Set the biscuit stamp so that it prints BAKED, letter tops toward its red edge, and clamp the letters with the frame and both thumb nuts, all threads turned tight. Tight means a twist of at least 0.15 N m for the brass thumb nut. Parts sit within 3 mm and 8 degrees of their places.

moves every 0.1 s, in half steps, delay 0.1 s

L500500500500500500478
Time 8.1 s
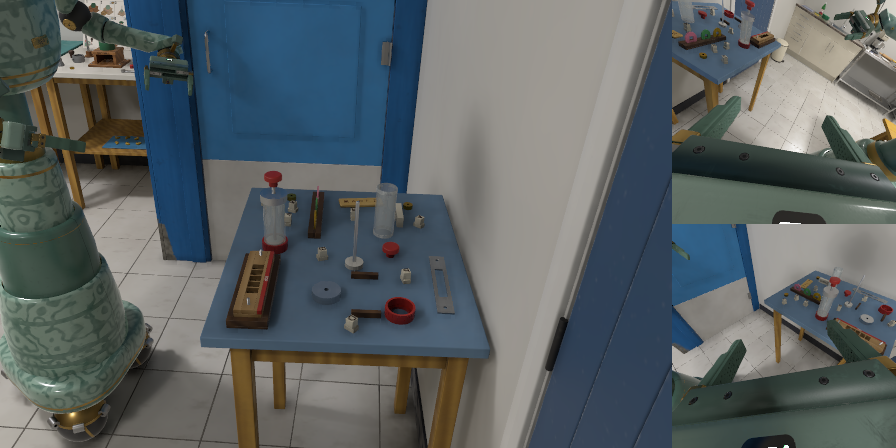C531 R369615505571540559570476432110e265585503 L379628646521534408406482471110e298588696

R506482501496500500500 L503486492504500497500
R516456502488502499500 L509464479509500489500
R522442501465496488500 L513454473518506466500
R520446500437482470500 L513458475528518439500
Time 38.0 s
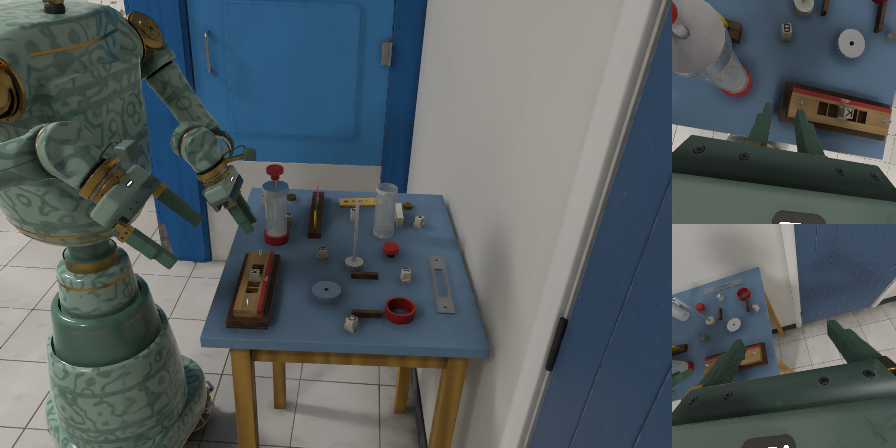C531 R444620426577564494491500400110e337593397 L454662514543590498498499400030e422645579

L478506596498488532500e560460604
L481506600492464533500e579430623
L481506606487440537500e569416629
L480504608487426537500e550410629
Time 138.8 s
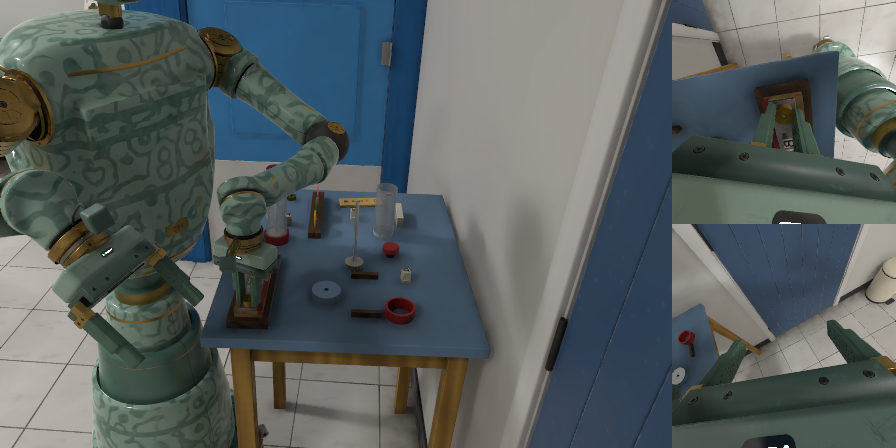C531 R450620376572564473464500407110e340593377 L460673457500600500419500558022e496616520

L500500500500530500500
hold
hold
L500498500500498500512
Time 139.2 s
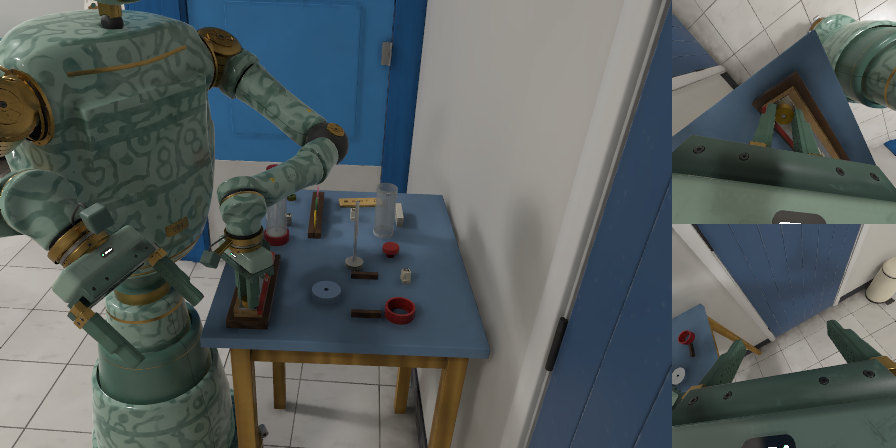C531 R450620376572564473464500407110e340593377 L460673457500600500433500575022e496616520

hold
hold
hold
L498500500500492500500
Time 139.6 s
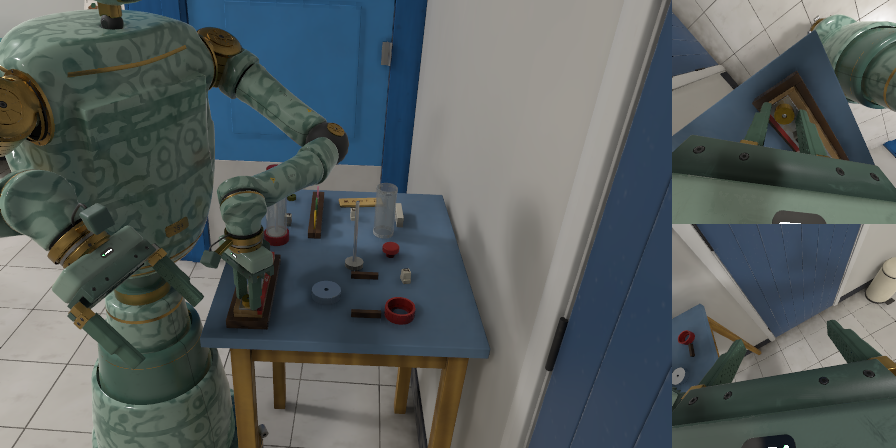C531 R450620376572564473464500407110e340593377 L460672457500600500433500574034e496616520

L498500500500454500500e500500498
L500500500500412500500
L500498502500386500500
L500498502498382500500
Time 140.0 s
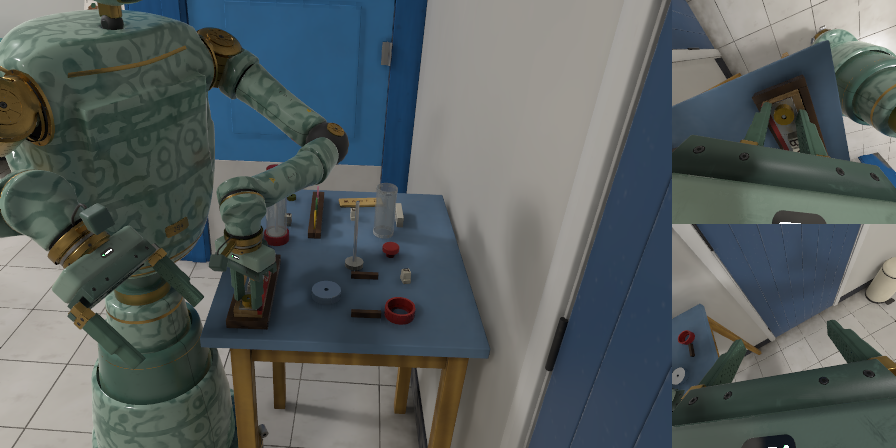C531 R450620376572564473464500407110e340593377 L460673457500600500413500550034e496616520

L498500502498382500500
L500500500500382500500e502492496
L500498500500382500500
L500498500500382500500
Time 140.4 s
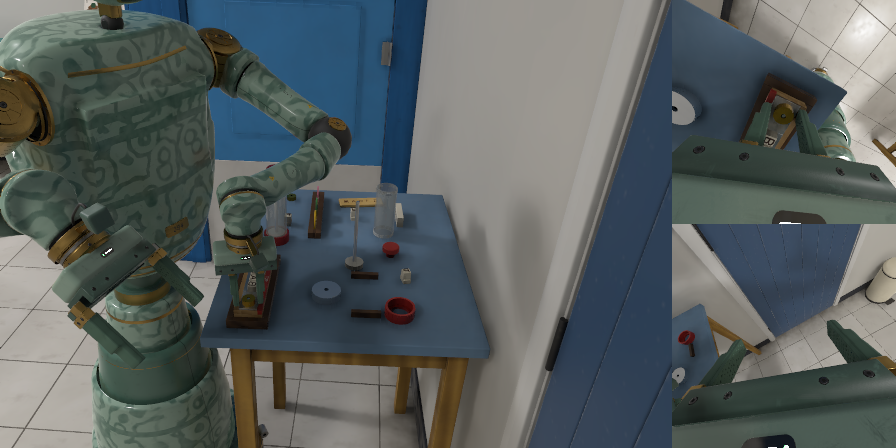C531 R450620376572564473464500407110e340593377 L460673457500600500405500468034e497613519

L500500502498382500500
L500500500498382500500
L500500502500380500500
L500498500500382500500e502490496
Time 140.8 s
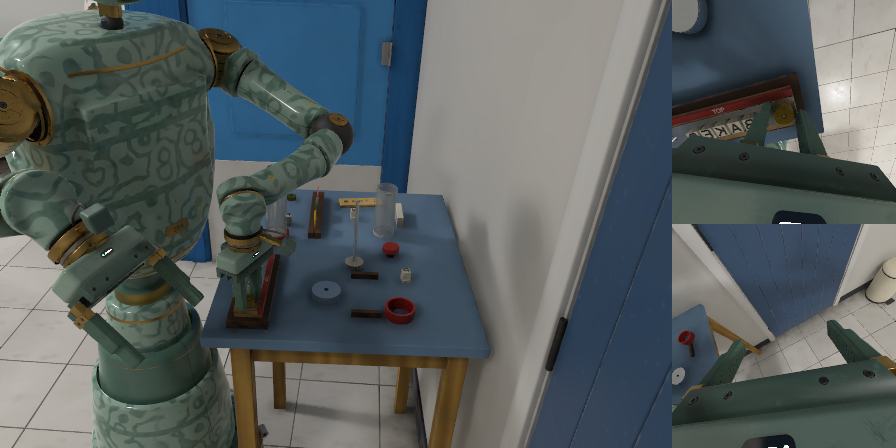C531 R450620376572564473464500407110e340593377 L460673457500600500461500408034e498610518

L500498500498382500500
L498500502498380500500
L498500502500382500500
L500498500500382502500
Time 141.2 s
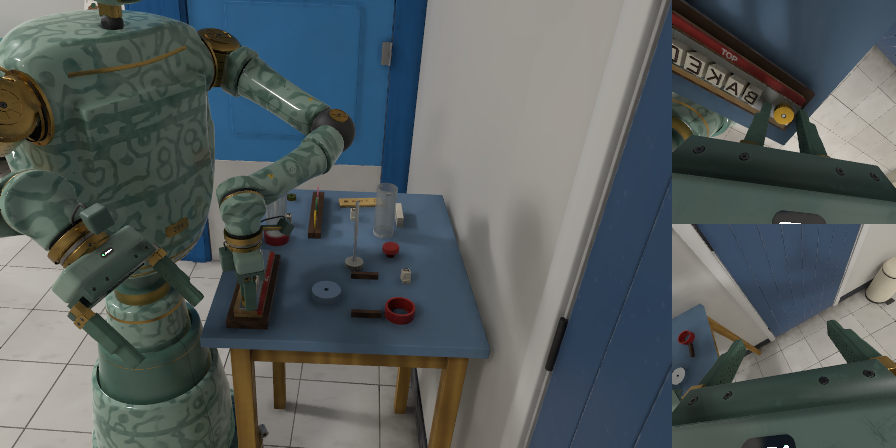C531 R450620376572564473464500407110e340593377 L460673457501600500553499415034e499606517

L500498500498382502500
L500500500498382500500
L500500502500382500500
L500500502500382500500e500490496
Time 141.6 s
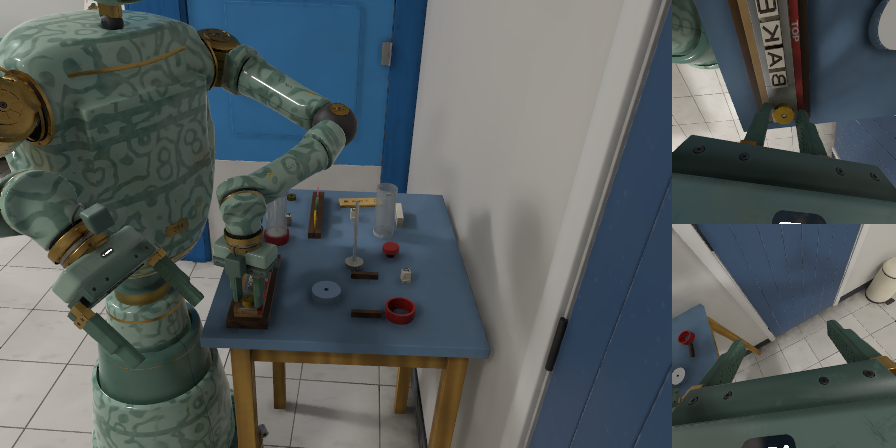C531 R450620376572564473464500407110e340593377 L460673457500600499596500473034e499604516

L500498500500382500500
L500500500498384500500
L500498500498382500500
L500498500498380500500
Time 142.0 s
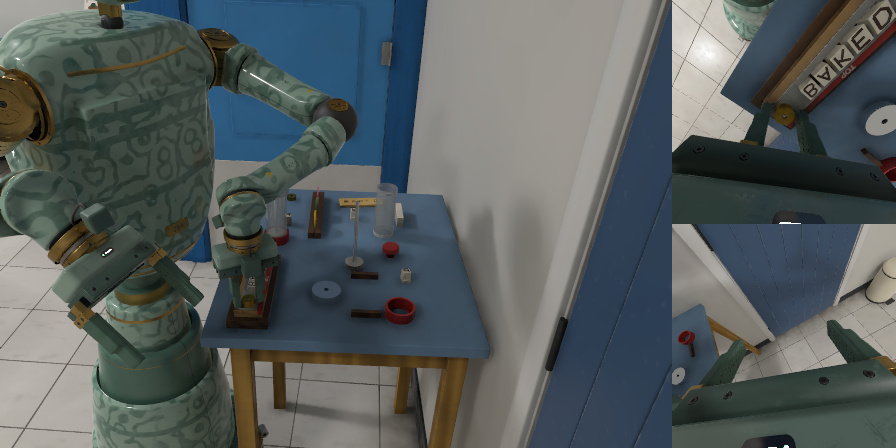C531 R450620376572564473464500407110e340593377 L460673457500600500585500553034e500601515

L498500502498382502500
L500500502498392502500
L500498502500430500500
L500498500500472500500
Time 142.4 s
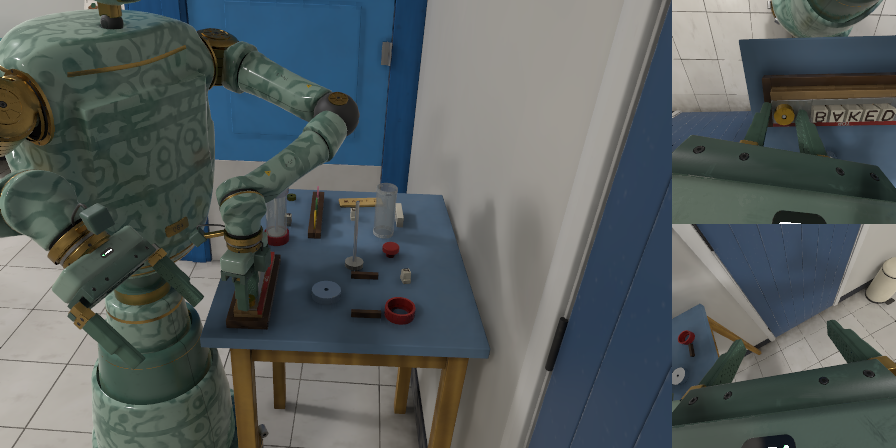C531 R450620376572564473464500407110e340593377 L460673457500600500518500598034e500597514

L500498500500494500500
hold
hold
L500500500500502500466
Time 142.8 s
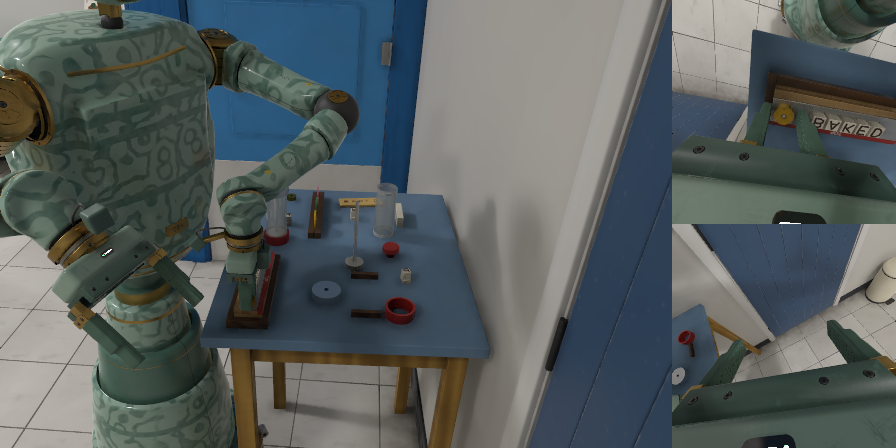C531 R450620376572564473464500407110e340593377 L460673457500600500505500600034e500597514

hold
hold
hold
L498500500500508500500
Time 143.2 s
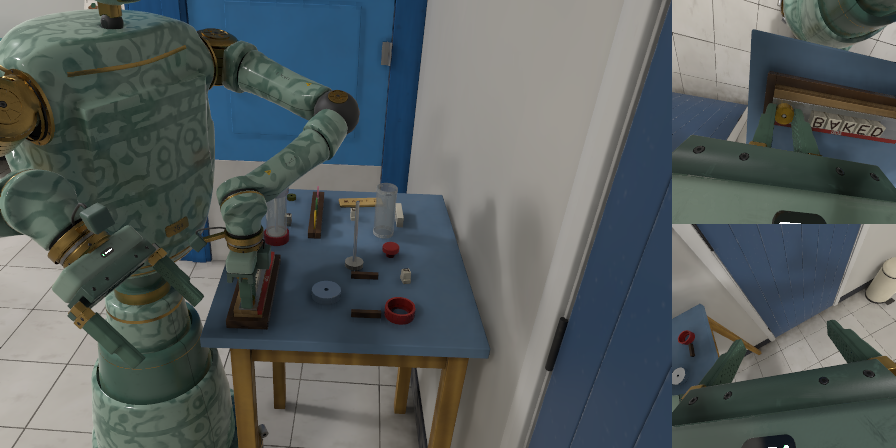C531 R450620376572564473464500407110e340593377 L460673457500600500505500600022e500597514

L498500500500548500500e500514504
L498500500500594500500
L500500500500618500500
L500500500502624500500
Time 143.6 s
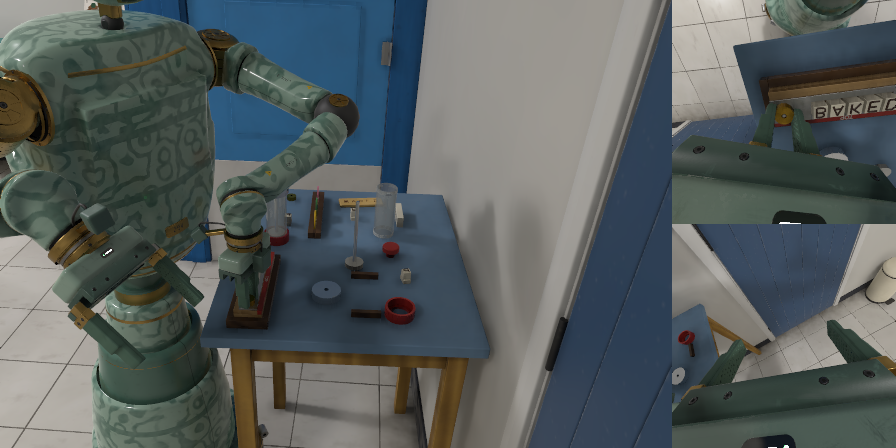C531 R450620376572564473464500407110e340593377 L460673457500600500557500582022e500600515

L500500500502622498500
L500500500502624498500e495520505
L500500500502624498500
L500500500502624500500
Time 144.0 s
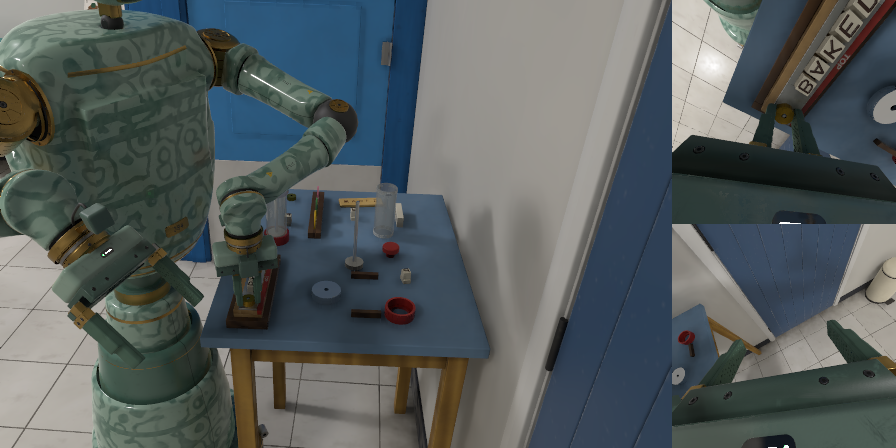C531 R450620376572564473464500407110e340593377 L460673457500600500598500519022e500602516

L500500500500622500500
L500500500500624498500
L500500500500624498500
L500500500500624498500e495520505
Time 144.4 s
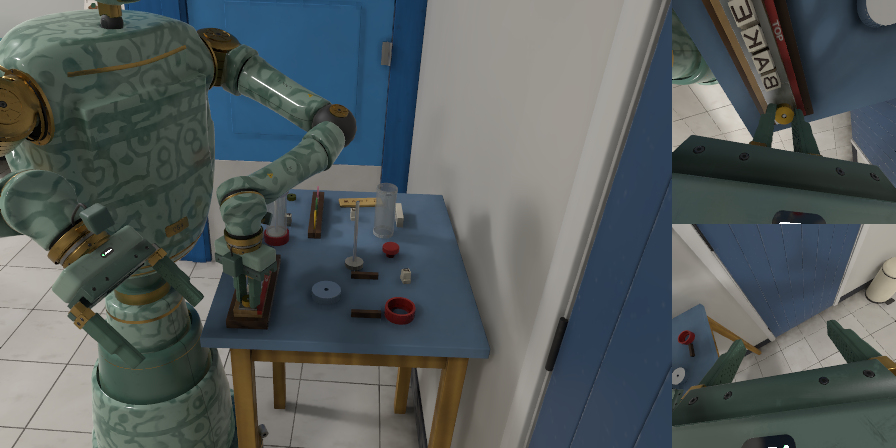C531 R450620376572564473464500407110e340593377 L460673457500600500570500429022e499606517

L500500500502624498500
L500500500502622498500
L500500500500624500500
L500500500500624500500
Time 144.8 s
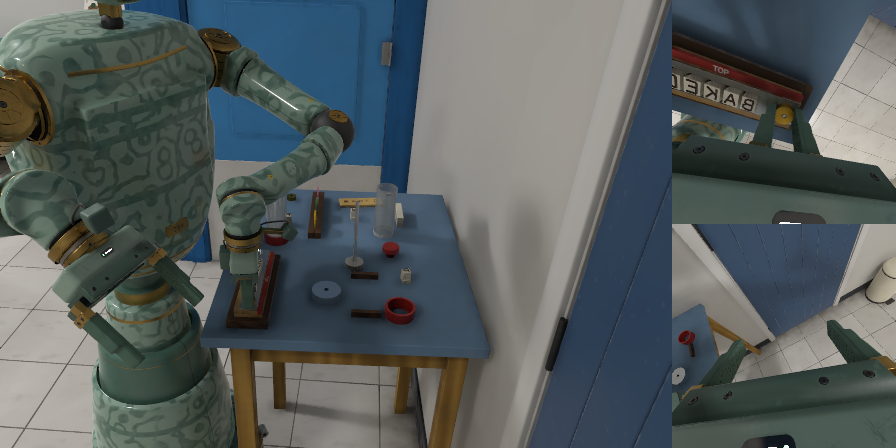C531 R450620376572564473464500407110e340593377 L460673457500600500500500400022e498608518

L500500500502622500500e493518505
L500500500502624500500
L500500500502624500500
L500500500500616500500
